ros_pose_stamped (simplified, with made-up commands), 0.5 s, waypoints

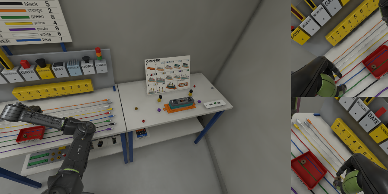R 523 15 139, -1 -2 -100, 98 22 -1, 3, tips 15 34 125, 16 59 126, 6 44 68, -10 42 60, -22 41 54. L 505 244 142, 1 -1 -100, -100 10 -1, 9, tips 15 -30 125, 15 -65 126, 7 -43 74, -10 -41 65, -22 -39 59. Base. Camera -40 -428 815, 65 -24 -72, -29 -96 7
right_pose: {position: {x: 0.5230, y: 0.0151, z: 0.1386}, orientation: {x: 0.625, y: 0.781, z: -0.011, w: 0.005}}
right_gripper: {position: 0.0031}
right_thumb: {thumb_x: 0.0145, thumb_y: 0.0336, thumb_z: 0.1245}
right_index: {index_x: 0.0157, index_y: 0.0592, index_z: 0.1256}
right_middle: {middle_x: 0.0065, middle_y: 0.0442, middle_z: 0.0680}
right_ring: {ring_x: -0.0097, ring_y: 0.0418, ring_z: 0.0600}
right_little: {little_x: -0.0218, little_y: 0.0408, little_z: 0.0543}
left_pose: {position: {x: 0.5046, y: 0.2443, z: 0.1423}, orientation: {x: -0.672, y: 0.740, z: -0.004, w: 0.001}}
left_gripper: {position: 0.0093}
left_thumb: {thumb_x: 0.0149, thumb_y: -0.0296, thumb_z: 0.1246}
left_index: {index_x: 0.0153, index_y: -0.0646, index_z: 0.1256}
left_middle: {middle_x: 0.0067, middle_y: -0.0430, middle_z: 0.0735}
left_ring: {ring_x: -0.0098, ring_y: -0.0408, ring_z: 0.0651}
left_little: {little_x: -0.0217, little_y: -0.0393, little_z: 0.0588}
base: {forward: 0.0000, left: 0.0000, turn_left: 0.000}

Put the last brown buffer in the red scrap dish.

right_pose: {position: {x: 0.5282, y: 0.0604, z: 0.0918}, orientation: {x: 0.611, y: 0.791, z: -0.006, w: 0.005}}
right_gripper: {position: 0.0000}
right_thumb: {thumb_x: 0.0144, thumb_y: 0.0418, thumb_z: 0.1224}
right_index: {index_x: 0.0167, index_y: 0.0512, index_z: 0.1235}
right_middle: {middle_x: 0.0065, middle_y: 0.0442, middle_z: 0.0660}
right_ring: {ring_x: -0.0097, ring_y: 0.0418, ring_z: 0.0580}
right_little: {little_x: -0.0208, little_y: 0.0408, little_z: 0.0533}
left_pose: {position: {x: 0.4904, y: 0.3135, z: 0.1787}, orientation: {x: -0.708, y: 0.706, z: -0.002, w: -0.001}}
left_gripper: {position: 0.0091}
left_thumb: {thumb_x: 0.0150, thumb_y: -0.0296, thumb_z: 0.1246}
left_index: {index_x: 0.0152, index_y: -0.0644, index_z: 0.1256}
left_middle: {middle_x: 0.0067, middle_y: -0.0431, middle_z: 0.0737}
left_ring: {ring_x: -0.0099, ring_y: -0.0405, ring_z: 0.0653}
left_little: {little_x: -0.0216, little_y: -0.0387, little_z: 0.0595}
